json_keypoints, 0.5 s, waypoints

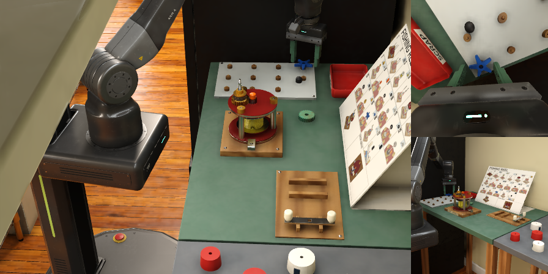R 509 440 30, 0 0 -100, -98 20 0, 63. Base. Camera 729 -1367 1041, -24 78 -58, 96 26 -4
{"arm": {"points": [509.5, 440.2, 150.0, 549.6, 431.7, 29.9, 468.6, 448.7, 30.1]}, "base": [0.0, 0.0, 0.000]}

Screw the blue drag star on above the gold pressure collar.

{"arm": {"points": [509.0, 440.6, 140.3, 549.2, 432.1, 20.2, 468.2, 449.1, 20.4]}, "base": [0.0, 0.1, 0.000]}
